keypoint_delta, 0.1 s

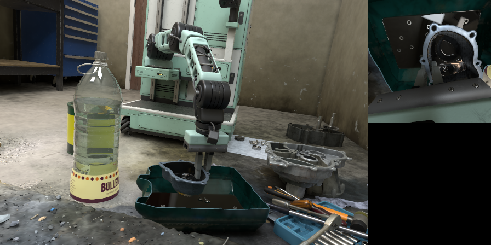R 81 291 674, 0 100 1, -96 0 -29, 12. Camera 390, 2 22 98, 99 -11 0

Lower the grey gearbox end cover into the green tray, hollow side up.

R501536497488499494512499501
